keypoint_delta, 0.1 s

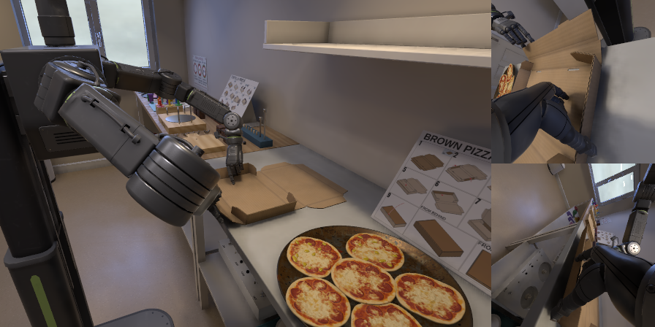R -87 469 738, 41 87 27, -39 -10 92, 62, tips 13 -10 103, 15 91 103, 5 36 62, -9 34 56, -18 33 50. L -39 497 1040, 20 96 21, 17 -25 95, 62, tips 15 11 103, 9 -92 102, 5 -37 62, -8 -34 55, -18 -33 50. Base. Camera 1380, 0 40 92, 100 0 0

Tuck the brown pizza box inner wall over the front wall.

R553478497460517519457503505t500500500i496499500m500500500l500500500 L501513496506495502498499515t497497500i510499500m500500501r499500500l500500499 B500500500
